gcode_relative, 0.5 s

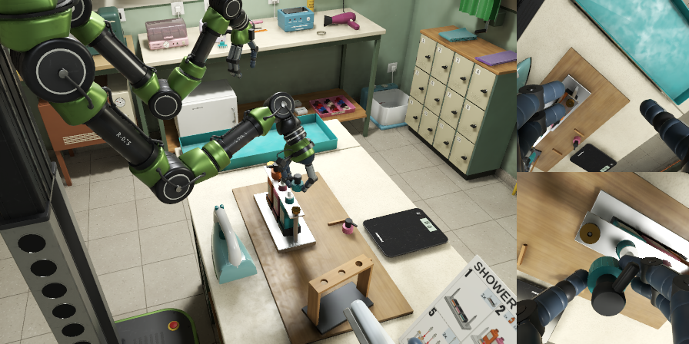R 600 -116 231, 0 -1 -100, -55 84 -1, 32, tips 0 -20 146, 12 23 147, -12 34 146. L 555 278 434, 0 0 -100, 79 62 0, 69, tips 0 44 146, 12 -43 147, -12 -43 147. Base. Camera 236 -1040 1006, 21 78 -59, 96 -28 -3

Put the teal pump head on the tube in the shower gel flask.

T1 G91 G1 X-11.8 Y23.1 Z-18.8 A-0.1 B0.1 C20.2 S16.8
T2 G91 G1 X0.0 Y0.0 Z0.0 A0.0 B0.0 C0.0 S70.1
